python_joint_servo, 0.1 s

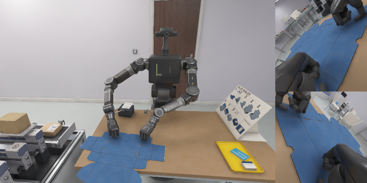R joints 45 52 -63 73 85 -33 -27, 544 -330 0, 8 3 -100, 84 54 9, 6, tips 11 19 105, 20 38 69, 6 44 74, -10 40 66, -22 39 60. L joints 61 2 -92 59 34 -35 44, 549 -126 1, 13 -9 -99, -79 60 -15, 2, tips 16 -24 105, 20 -37 68, 6 -44 74, -10 -41 66, -21 -39 60. Torso joints 350. Base. Camera 1406 1 727, -91 -17 -37, -17 98 -3
right.servo_j([0.792, 0.910, -1.101, 1.266, 1.491, -0.570, -0.473])
right.gripper.move(0.006)
right.move_thumb(0.011, 0.019, 0.105)
right.move_index(0.020, 0.038, 0.069)
right.move_middle(0.006, 0.044, 0.074)
right.move_ring(-0.010, 0.040, 0.066)
right.move_little(-0.022, 0.039, 0.060)
left.servo_j([1.073, 0.032, -1.598, 1.038, 0.591, -0.603, 0.774])
left.gripper.move(0.002)
left.move_thumb(0.016, -0.024, 0.105)
left.move_index(0.020, -0.037, 0.068)
left.move_middle(0.006, -0.044, 0.074)
left.move_ring(-0.010, -0.041, 0.066)
left.move_little(-0.021, -0.039, 0.060)
torso.move(0.350)
base.move(0.000, 0.000, 0.000)

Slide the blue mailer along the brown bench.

right.servo_j([0.777, 0.936, -1.174, 1.403, 1.330, -0.507, -0.248])
right.gripper.move(0.009)
right.move_thumb(0.016, 0.017, 0.107)
right.move_index(0.020, 0.037, 0.069)
right.move_little(-0.021, 0.039, 0.059)
left.servo_j([1.036, 0.161, -1.589, 1.217, 0.513, -0.647, 0.831])
left.gripper.move(0.008)
left.move_thumb(0.016, -0.017, 0.107)
left.move_middle(0.006, -0.044, 0.073)
left.move_ring(-0.010, -0.040, 0.065)
left.move_little(-0.021, -0.039, 0.059)
torso.move(0.349)
